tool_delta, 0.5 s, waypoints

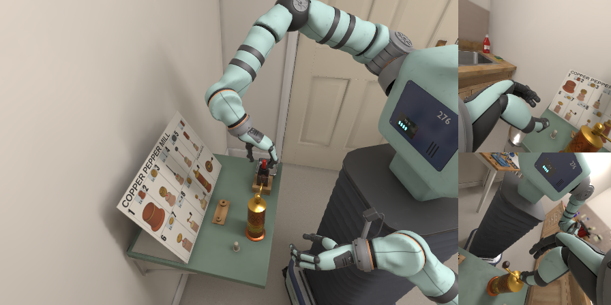R 67 542 511, 0 100 -1, 90 0 -43, 36, tips 12 15 104, 20 64 106, 6 63 106. L 147 600 300, -58 47 67, 75 0 66, 32, tips 13 -17 105, 20 -62 105, 6 -61 105. Base. Camera 1686, -2 70 71, 100 3 0

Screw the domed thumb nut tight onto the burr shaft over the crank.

R516494489500501500501i500500500m500500500 L499499500501500500499t500500500i500501501m500500500 B500500500
